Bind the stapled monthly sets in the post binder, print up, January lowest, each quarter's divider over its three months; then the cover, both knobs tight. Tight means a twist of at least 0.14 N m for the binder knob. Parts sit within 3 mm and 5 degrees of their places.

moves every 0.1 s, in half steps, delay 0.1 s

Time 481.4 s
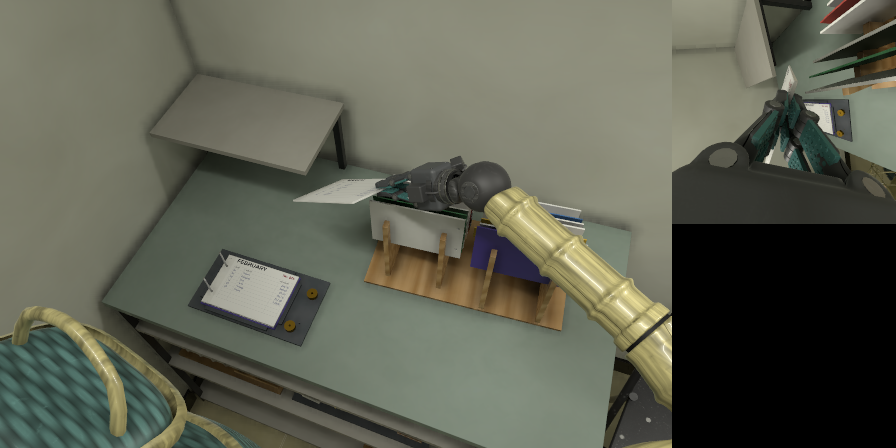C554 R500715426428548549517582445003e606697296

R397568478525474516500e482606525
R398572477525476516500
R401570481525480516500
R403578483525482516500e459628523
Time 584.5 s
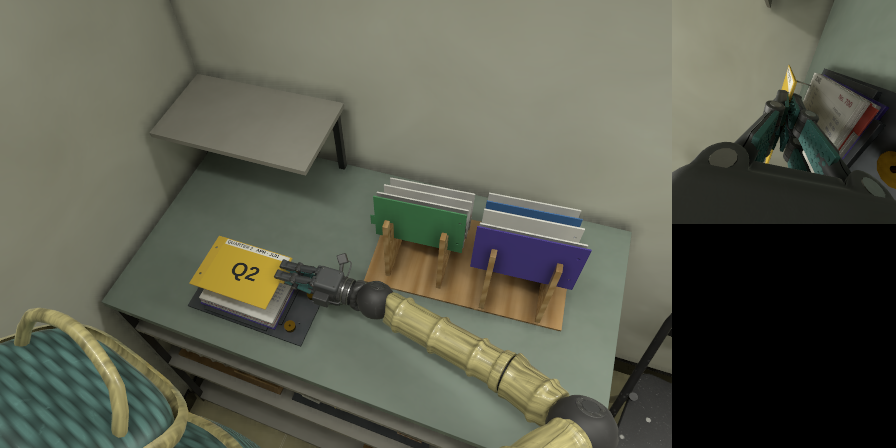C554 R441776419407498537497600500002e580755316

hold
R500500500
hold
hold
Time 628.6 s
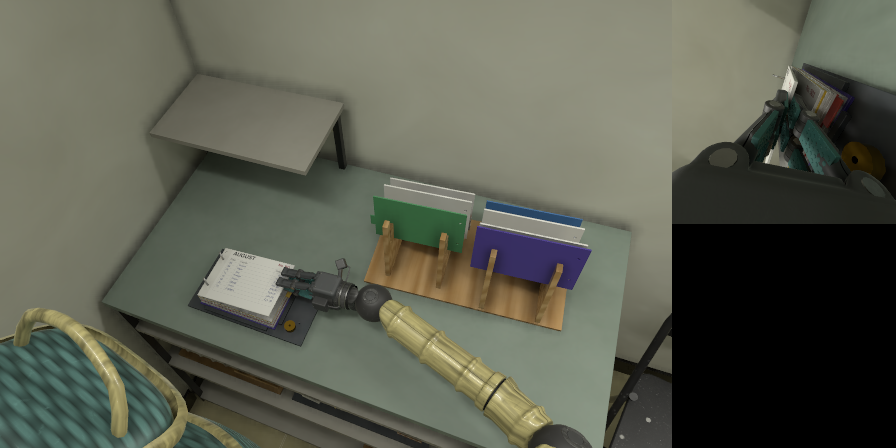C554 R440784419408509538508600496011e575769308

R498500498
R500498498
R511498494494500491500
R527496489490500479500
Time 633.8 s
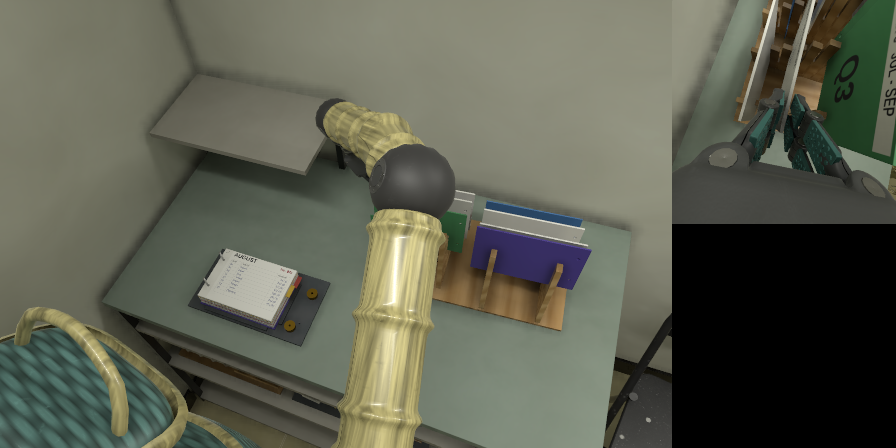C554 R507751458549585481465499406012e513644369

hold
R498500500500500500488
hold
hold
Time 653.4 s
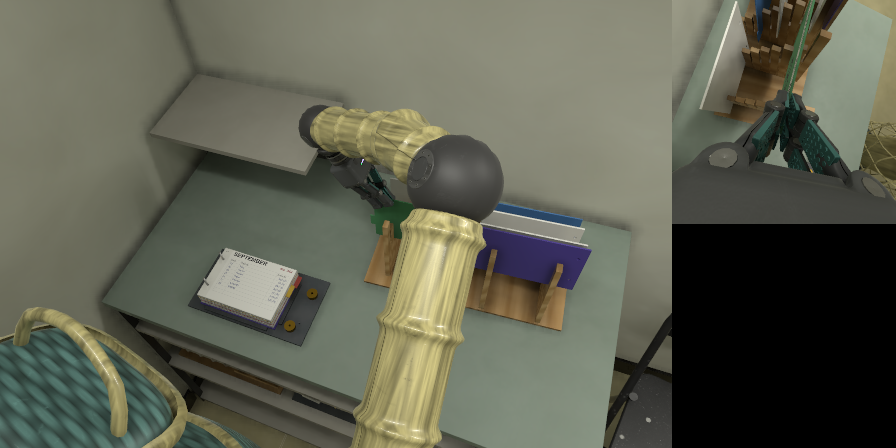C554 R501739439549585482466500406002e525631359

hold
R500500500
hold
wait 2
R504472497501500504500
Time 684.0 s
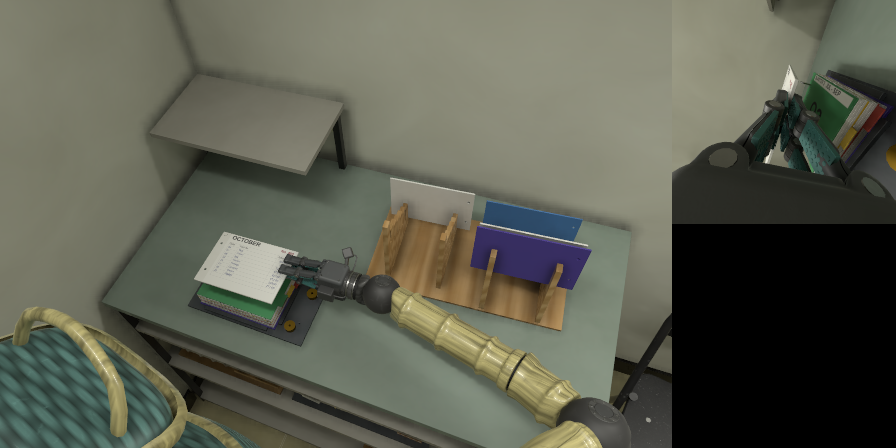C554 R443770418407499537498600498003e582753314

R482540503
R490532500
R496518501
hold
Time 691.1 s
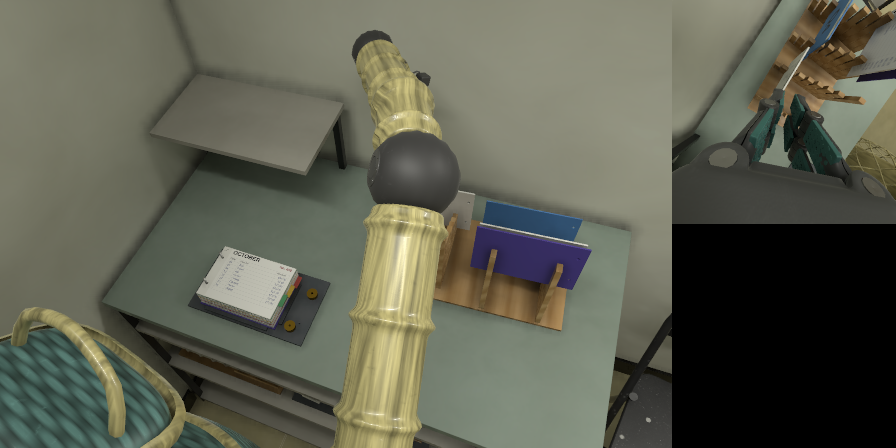C554 R518727470536592484485489402012e506635367

R467568498508528474500e434542530
R477558498505518481500e455536522
R487548498502510489500
R496530499
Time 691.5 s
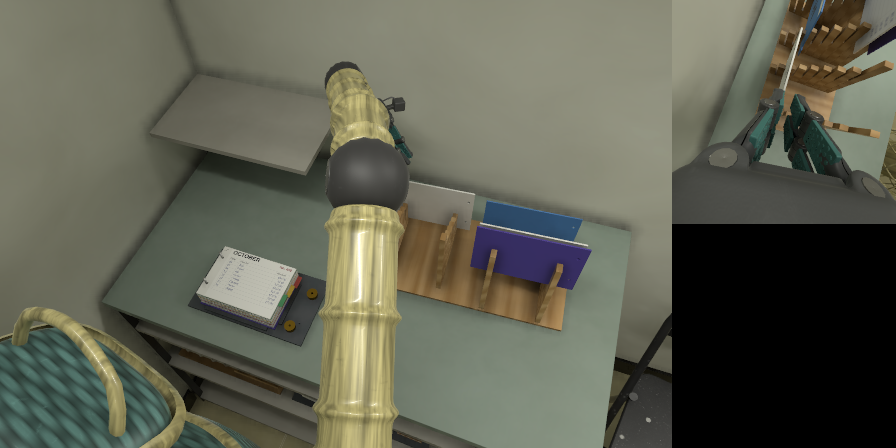C554 R512742470548585480465498406012e496644372

hold
R498500498
hold
hold
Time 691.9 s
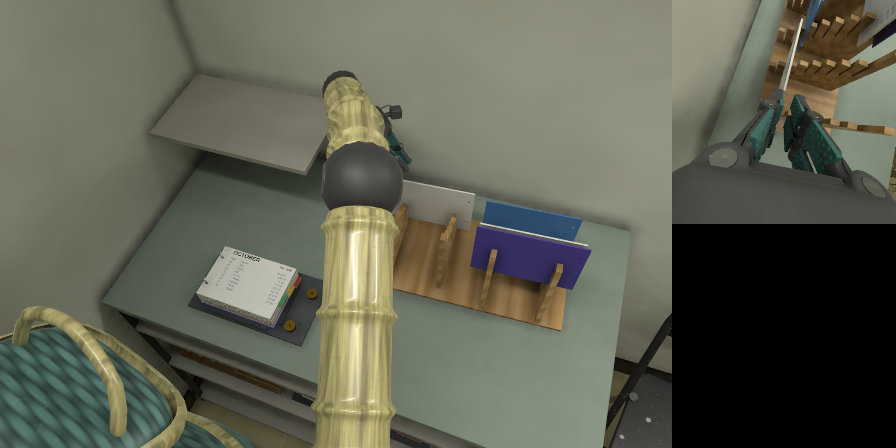C554 R512743470549585480465498406012e495644373

hold
R498522500502500500500
R496542503
R496554503502500500500
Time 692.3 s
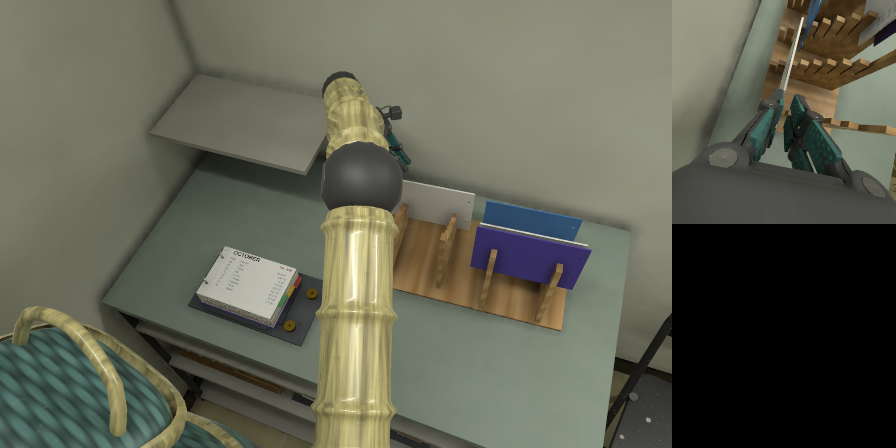C554 R511748470549585481465499406012e495647374

R498552502
R500550498
R500542498e506526509
R500524500
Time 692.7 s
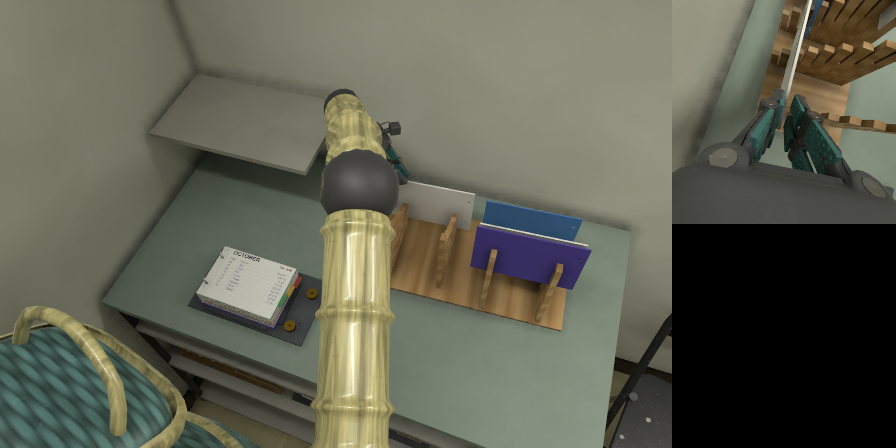C554 R511758470549585481465499406012e495653376

R500508500
hold
hold
R500500500500500500488
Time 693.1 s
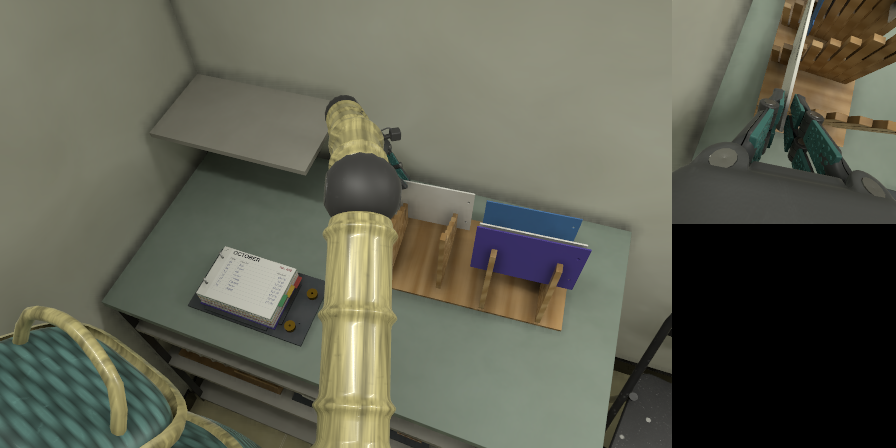C554 R511760470549585481465499406012e495654376

hold
hold
hold
hold
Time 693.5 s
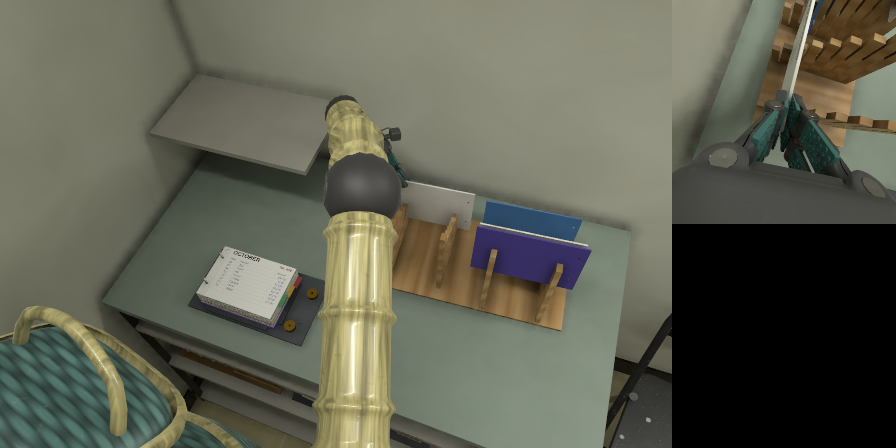C554 R511760470549585481465499406003e495654376

hold
R504472497501500504500
R509442494504500509500
R517410493505500515500
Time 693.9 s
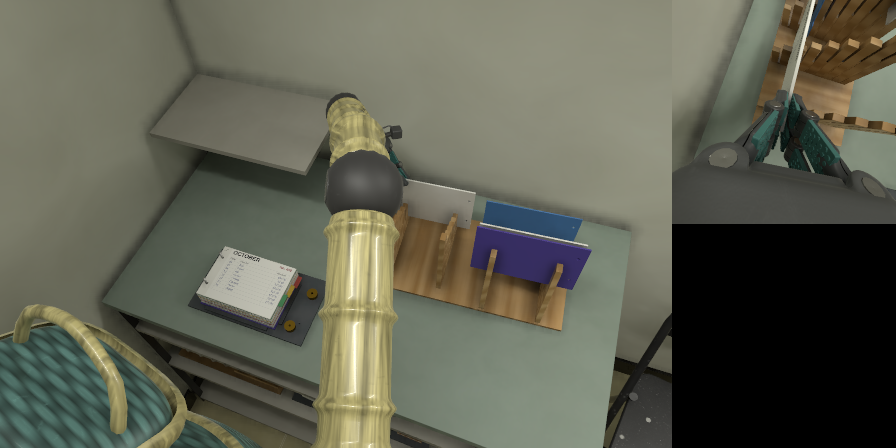C554 R512752470544588483465500406003e497648374

R519394491505500519500e555424458
R517388493509500527500e573424453
R511396494512500534500e582430447
R507410493514502542500
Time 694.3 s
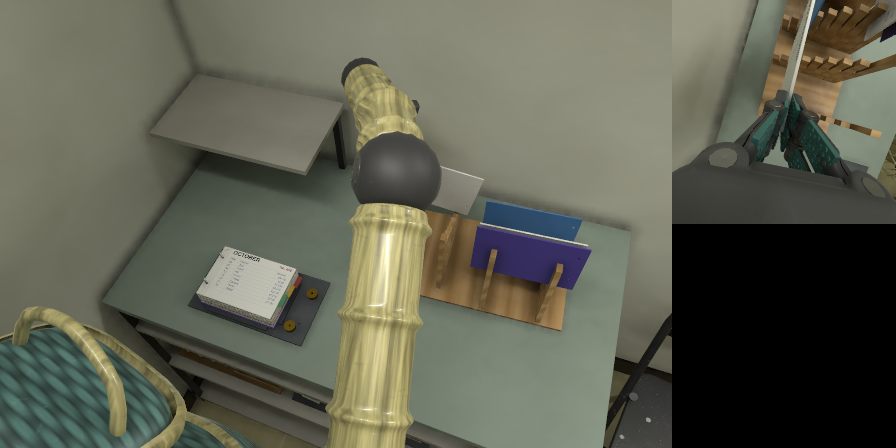C554 R515731468528596490466500406003e512631363

R508426490515502548500
R524446486517500550500
R538462483517500552500e641500434
R545470480517500552500e645520434
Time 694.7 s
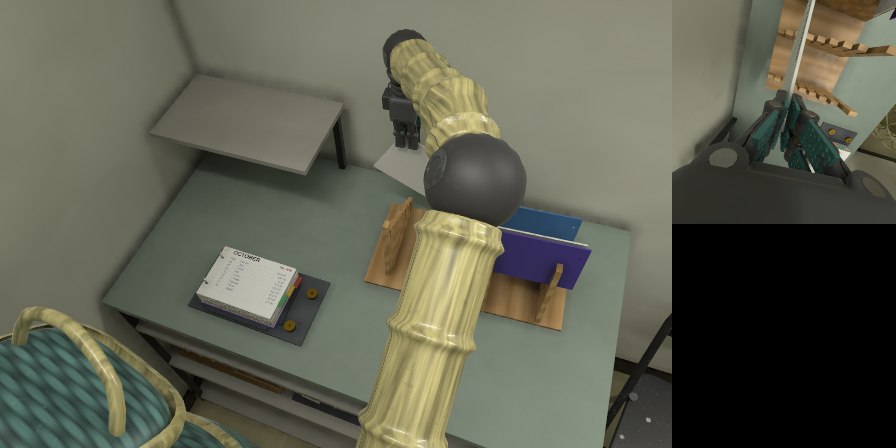C554 R519718466491600502466499406003e537626350

R549478477517500552500e638534433
R550496475517500552500e635554436
R550512475517500550500e629574439
R553522476517500550500
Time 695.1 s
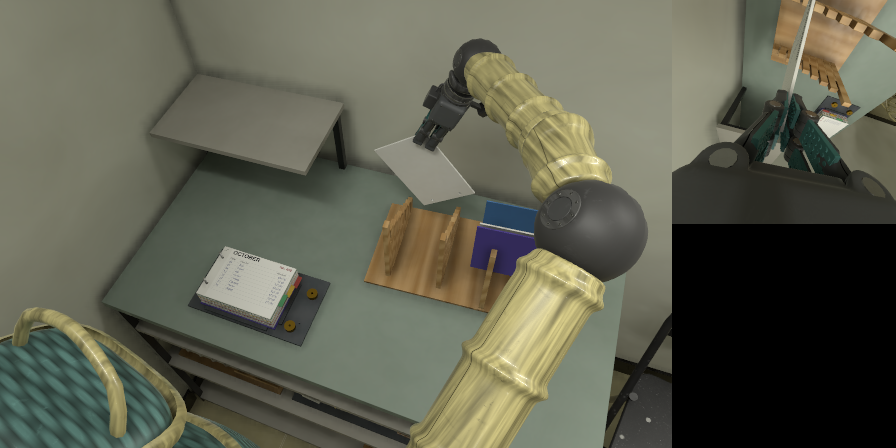C554 R531716460451586517466499406003e566636335

R553528476517500548500
R549536479514500544500
R544542482513500538500
R538544485512500534500
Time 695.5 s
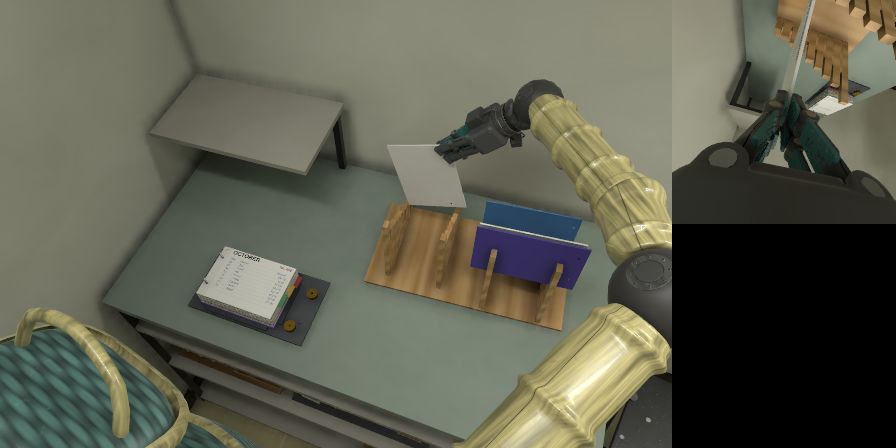C554 R542724456427564526466500406003e585656325

R534540486510500531500
R525536490506500521500
R511530496504500509500e515544493
R500516498503500504500
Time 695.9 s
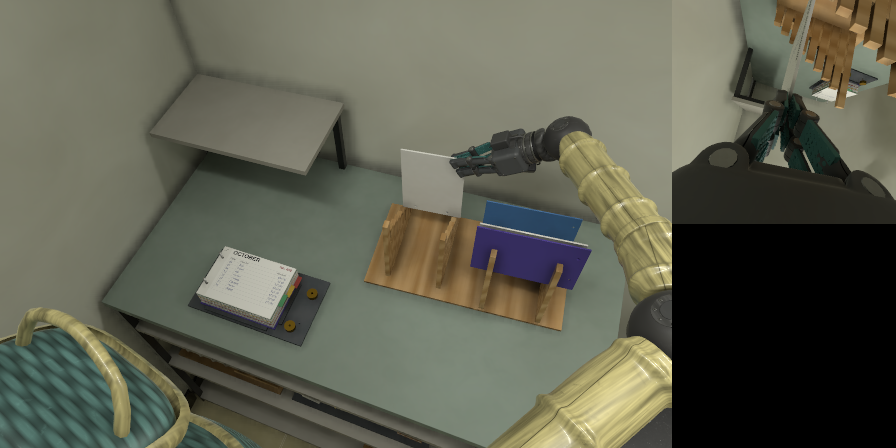C554 R547730454420552528467499406003e592670321

hold
hold
R498504500
R500500500500500500500
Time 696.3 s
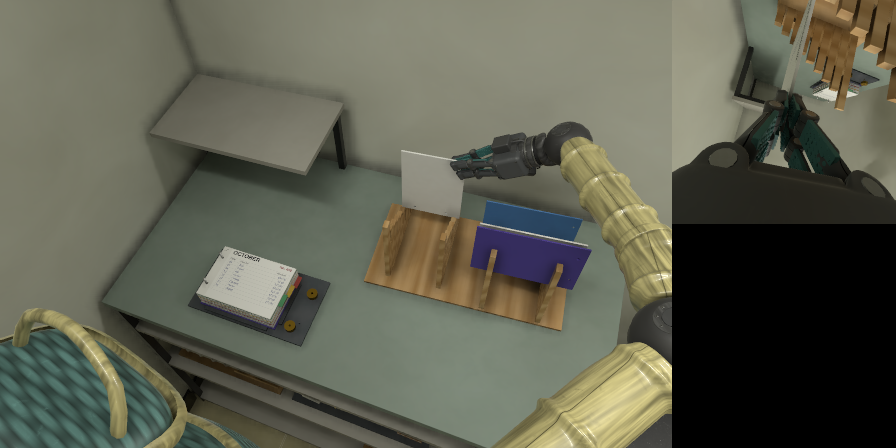C554 R547731454419551529466500406003e592671320

hold
R498500500
hold
hold
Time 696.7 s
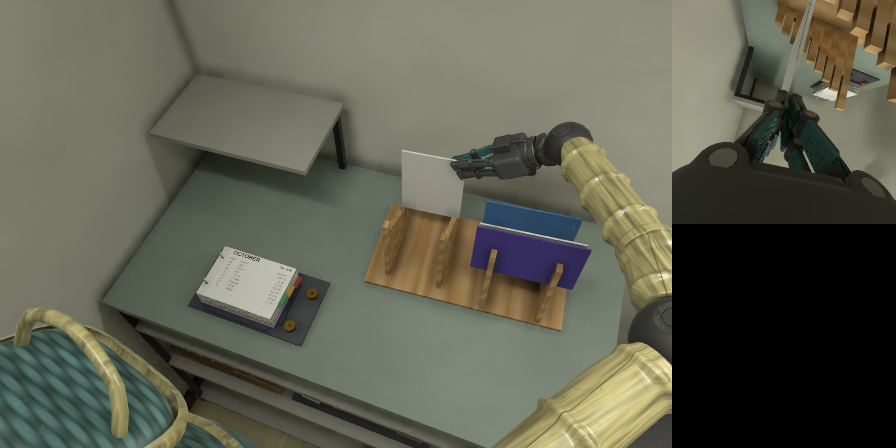C554 R547731454419552529466500406003e592671320

hold
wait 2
R500498500500500500510
R500500500500500500506
hold
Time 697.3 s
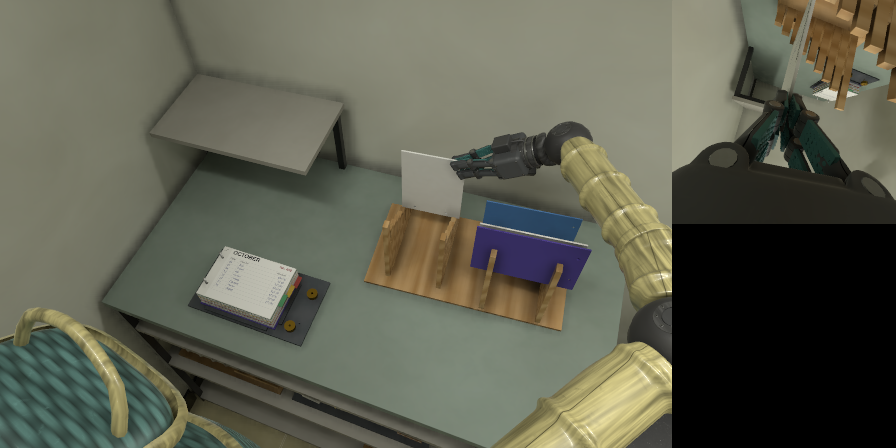C554 R547731454419551529466500406013e592671320

hold
hold
R494500501497500492500
R491500504492500479500
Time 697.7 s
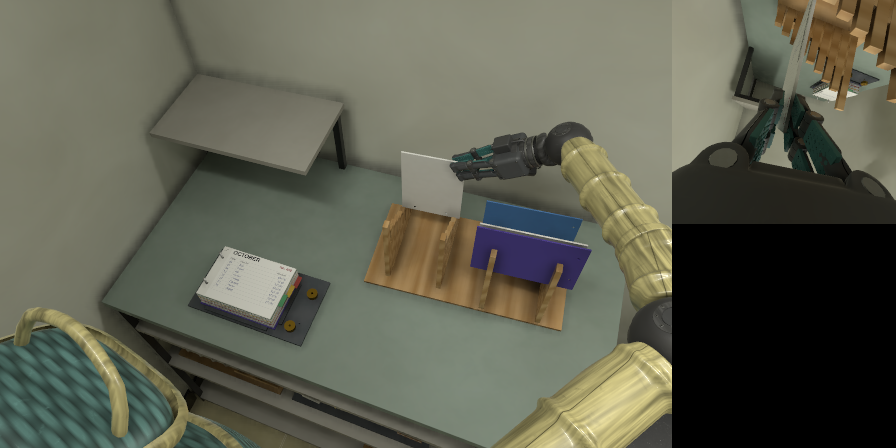C554 R547731454420552529466500406012e592670321

R485496505488500468500
R481494505484500458500
R481490505483500450500
R483490507482500446500e424402542
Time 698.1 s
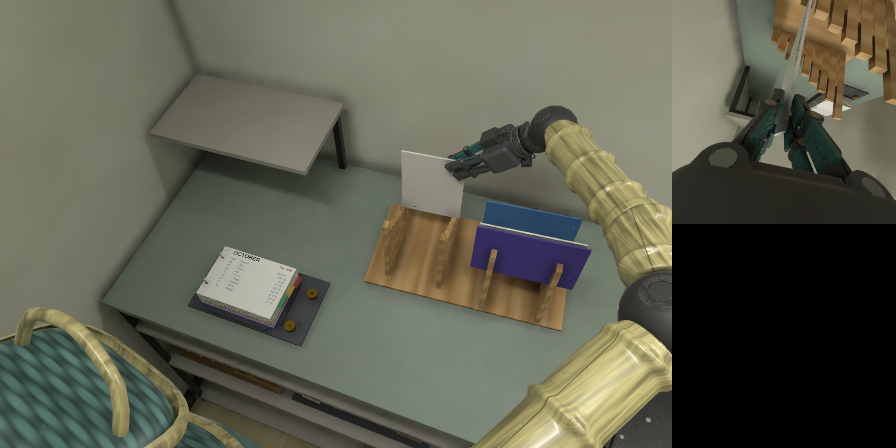C554 R543731455440577521466499406012e582652327

R485490507480500447500
R485490507480500447500
R485490507482500446500
R483490505483500450500
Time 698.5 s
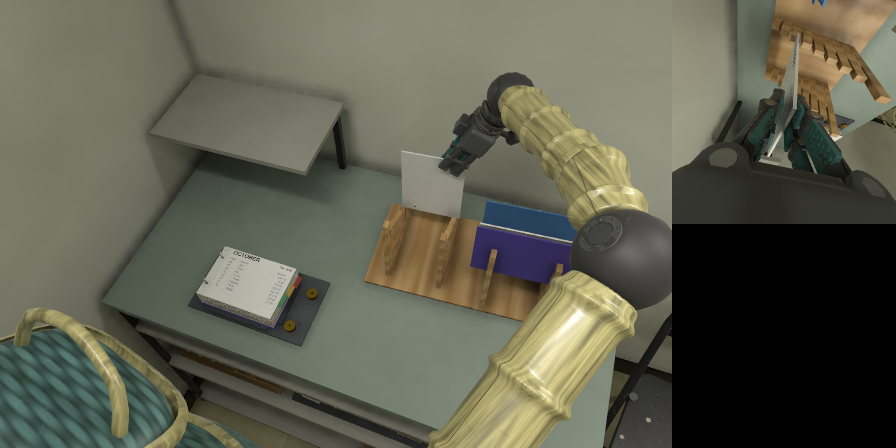C554 R540729456474596509466499406012e561634338

R487490504484500458500e406454543
R491492504488500468500e429472533
R496498503493500481500
R498498500497500492500
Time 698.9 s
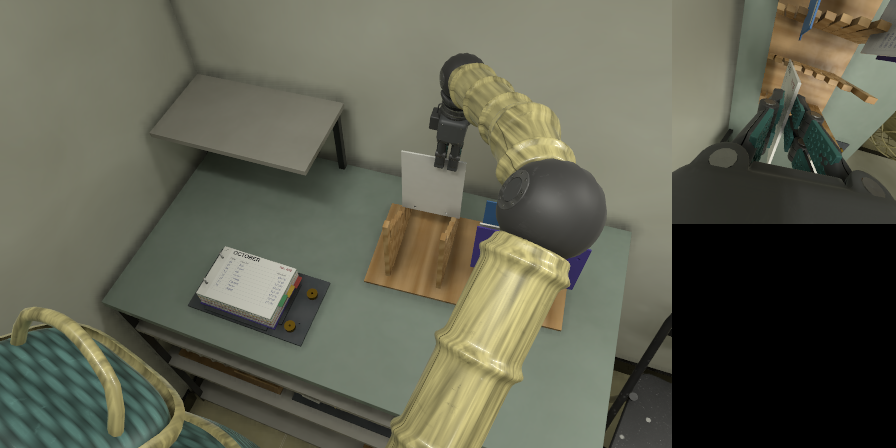C554 R538728457498600500466499406012e546627345

hold
hold
R500500500500500500488
hold
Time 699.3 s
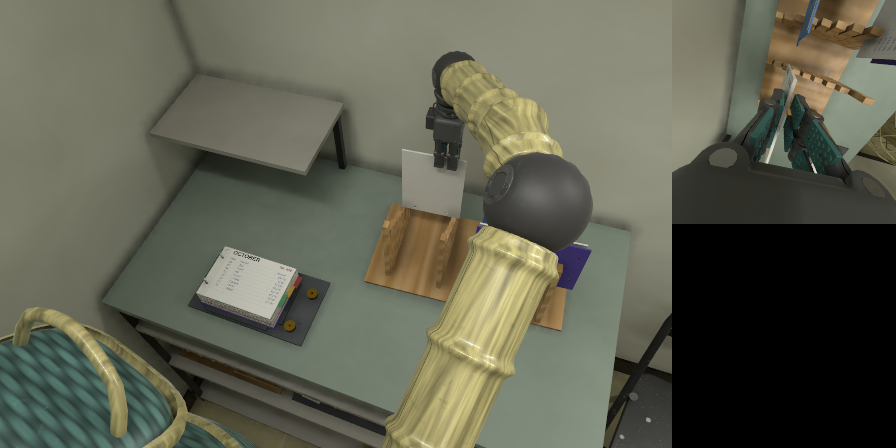C554 R538727457498600499466499406012e545627345

hold
hold
hold
hold
R498472500
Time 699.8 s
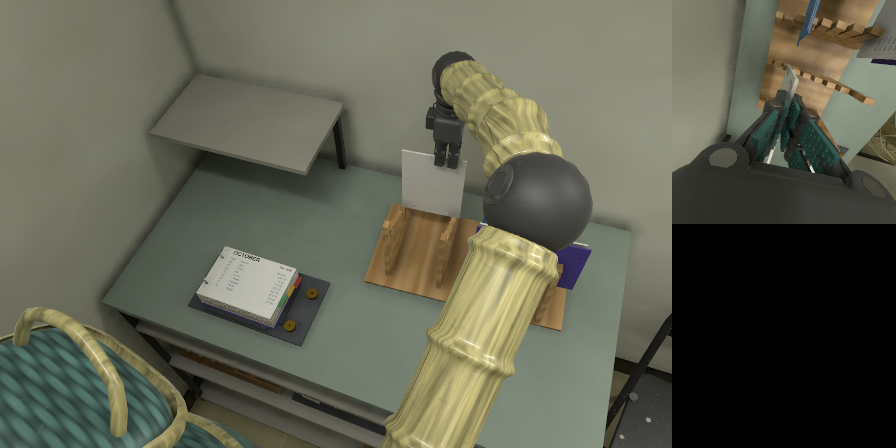C554 R538728457498600499466499406003e545627345

R500440500
R501406504e491470483
R499390506e491472483
R493390505505496503500e496468476
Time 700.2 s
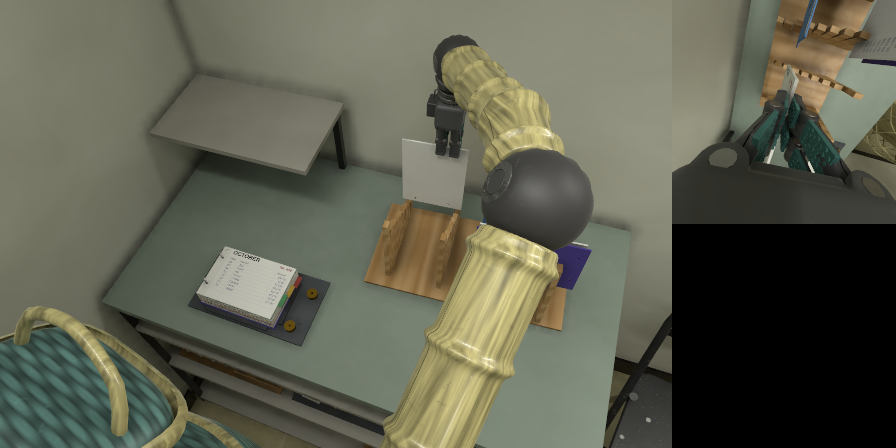C554 R539713458498600500466499406003e543621342

R479408498507488507500e506468466
R457454485515478516500
R433504477525468524500
R422534473528464530500
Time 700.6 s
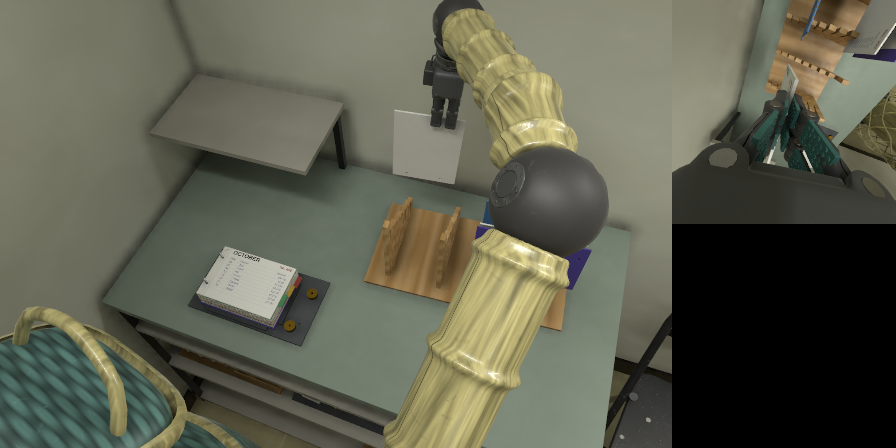C554 R529699455487599510481508402003e549616333

R420544472528462530500e585532454
R417548470528462530500e587550462
R415548468530462529500e584562469
R413550467530464529500e581574477
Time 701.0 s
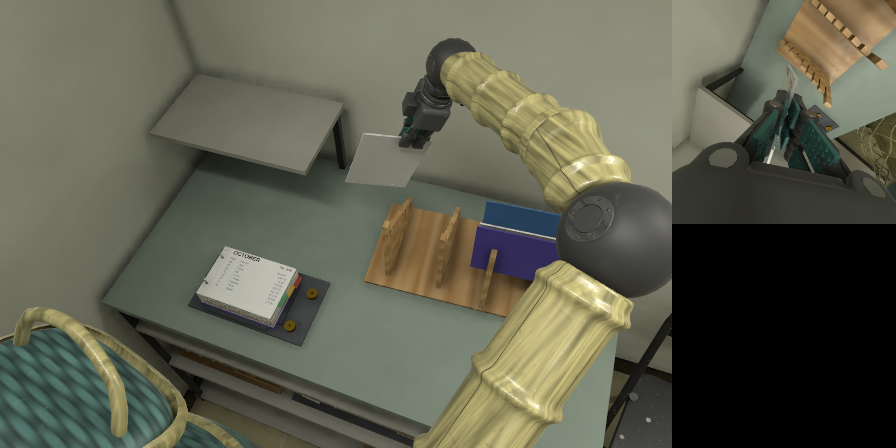C554 R514707450466591522502525403003e567624325

R411550465530464529500e578588484
R410552463532464529500e575602489
R410554463533466529500e570614494
R408556461535466528500
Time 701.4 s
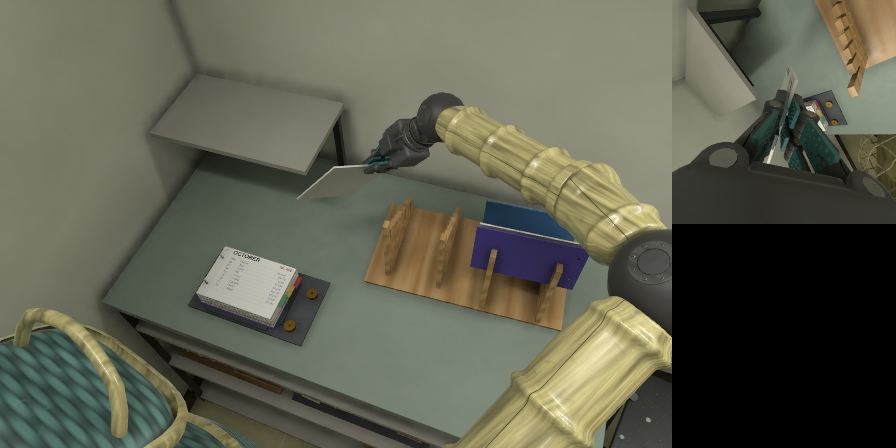C554 R495718443442576530520549415003e582644322

R405558458535466528500e550626505
R405562458537468528500e534614510
R405564458537472528500e523610514
R411564459537478524500e517618515
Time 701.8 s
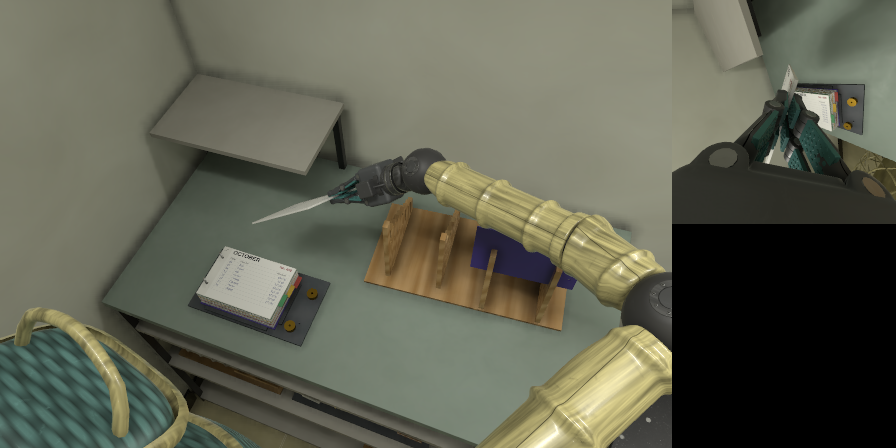C554 R474730434421553531526574438003e589668324

R418566462536482522500e513630514
R429564466534486522500e510636508
R440562470532492519500
R444558471529494517500e503638493
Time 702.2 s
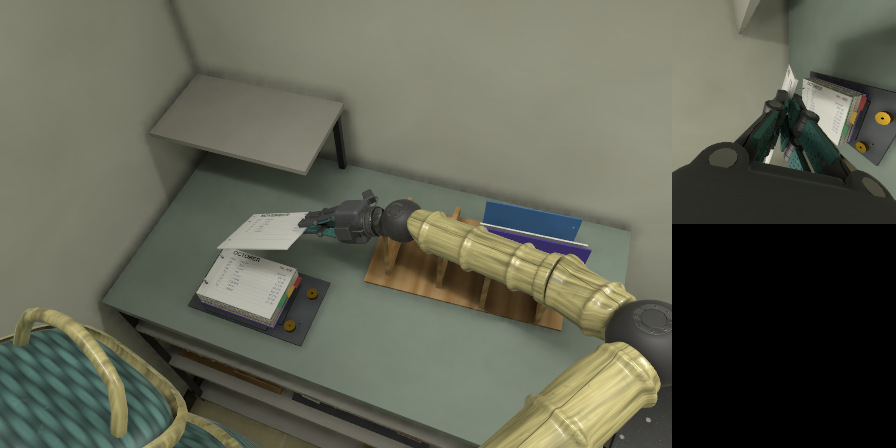C554 R457745427410530533518592466003e591695326

R448560473527496517500e494638491
R453562476527498517500e489644484
R458564479525500516500e482646479
R462566480523502514500e475638476
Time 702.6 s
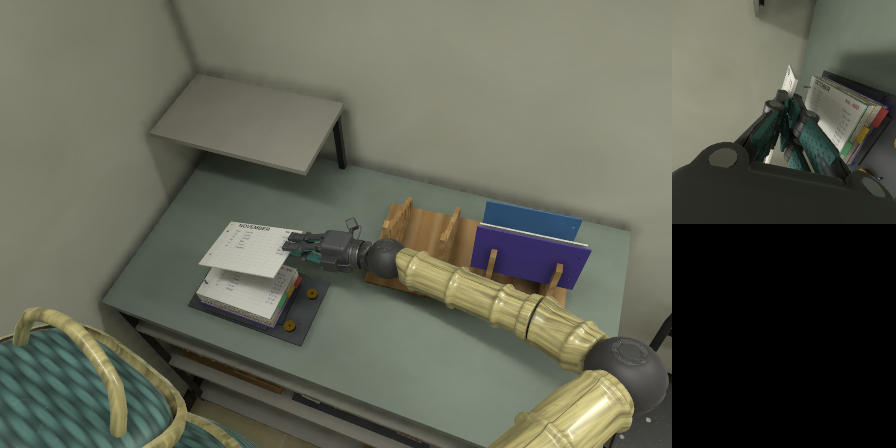C554 R447756422407514535508598483003e588724324

R466566482521502513500e471624475
R475562486516502509500e473598476
R484554491511502506500e478576480
R491544494507500505500
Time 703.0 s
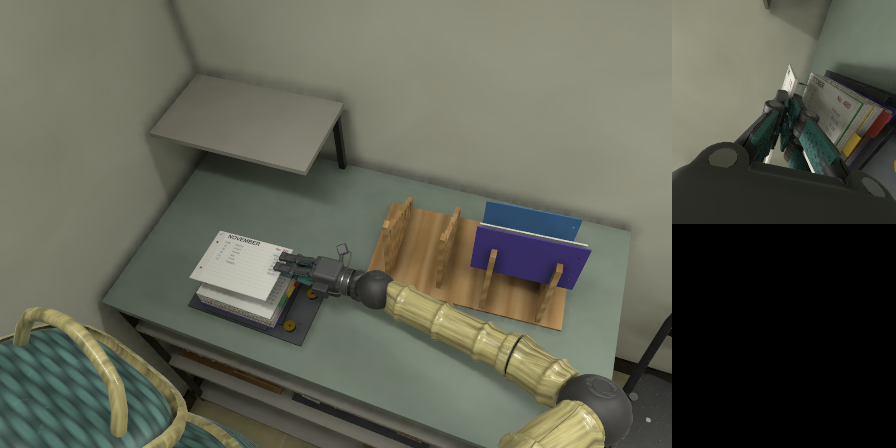C554 R441771419407501538500600498003e583746319

R493534497
R496518499
hold
hold
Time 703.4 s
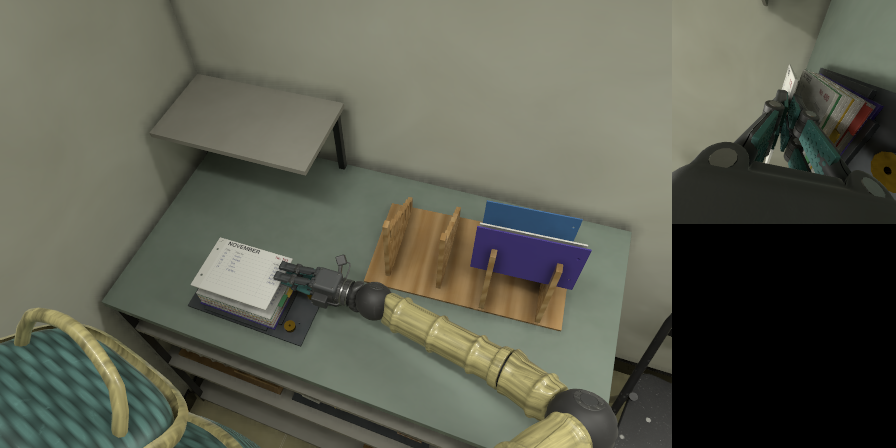C554 R440776419407499538499600499003e581751318

hold
hold
R502504500
R504508497
